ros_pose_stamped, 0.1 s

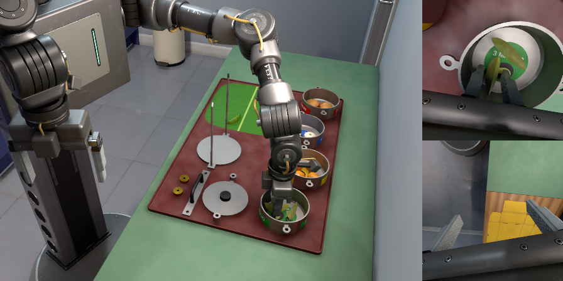R 441 -241 361, 0 0 -100, 76 65 0, 110. L 626 198 24, 0 0 -100, 60 -80 1, 29. Base. Camera 950 -485 867, -48 60 -64, 78 63 1
right_pose: {position: {x: 0.4406, y: -0.2407, z: 0.3615}, orientation: {x: 0.421, y: 0.907, z: 0.001, w: 0.002}}
right_gripper: {position: 0.1100}
left_pose: {position: {x: 0.6259, y: 0.1979, z: 0.0244}, orientation: {x: 0.950, y: 0.313, z: 0.001, w: 0.002}}
left_gripper: {position: 0.0292}
base: {forward: 0.0000, left: 0.0000, turn_left: 0.000}

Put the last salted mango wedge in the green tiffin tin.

left_pose: {position: {x: 0.6255, y: 0.1986, z: 0.0452}, orientation: {x: 0.950, y: 0.314, z: 0.001, w: 0.003}}
